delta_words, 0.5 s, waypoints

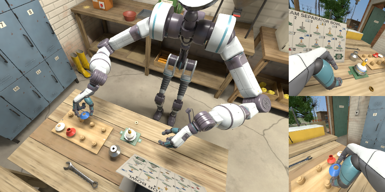R -365 791 455, 6 83 -56, -99 -4 -16, 35, tips 22 19 153, 22 94 155, 9 55 83. L 125 805 309, -64 71 29, 41 0 91, 19, tips 21 -30 153, 22 -85 155, 9 -54 93. Base. Camera 899, 2 79 61, 100 -2 0

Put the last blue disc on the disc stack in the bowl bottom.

R right 185 up 22 near 64 ccw 9 tipright 1 close 15t500505499i501495499m500500500 L down 1t500500500i500500500m500500500 B500500500
